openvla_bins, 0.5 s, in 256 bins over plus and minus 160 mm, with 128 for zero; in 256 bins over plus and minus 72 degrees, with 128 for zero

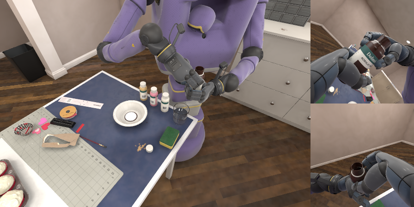R 138 -80 538, 66 36 66, 24 73 -64, 34, tips 17 8 106, 26 57 107, 7 57 107. L 103 -56 582, -98 -18 10, 20 -71 67, 4, tips 18 -14 106, 26 -33 90, 7 -33 90. Camera 689, 1 -69 -72

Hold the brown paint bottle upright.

128 128 128 128 128 128 207 128 105 129 128 154 130 128 149 129 128 128 128 128 128 128 0 129 125 128 128 128 127 128 128 127
